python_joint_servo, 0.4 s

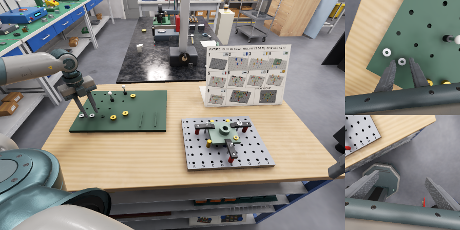R joints 103 55 -84 128 -73 99 -105, 453 -260 224, 0 0 -100, 0 -100 0, 128. L joints 73 97 -83 105 -91 79 -99, 386 655 48, 0 0 -100, 96 -29 0, 37. Torso joints 713. Base. Head 31 45. Camera 124 43 570, 61 36 -71, 51 -86 0
right.servo_j([1.805, 0.962, -1.462, 2.238, -1.277, 1.721, -1.836])
right.gripper.move(0.128)
left.servo_j([1.266, 1.698, -1.443, 1.837, -1.581, 1.386, -1.725])
left.gripper.move(0.037)
torso.move(0.713)
base.move(0.000, 0.000, 0.000)
head.move(0.540, 0.784)

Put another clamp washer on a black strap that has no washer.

right.servo_j([1.798, 0.964, -1.466, 2.242, -1.286, 1.715, -1.835])
left.servo_j([1.257, 1.694, -1.478, 1.831, -1.591, 1.345, -1.726])
torso.move(0.716)
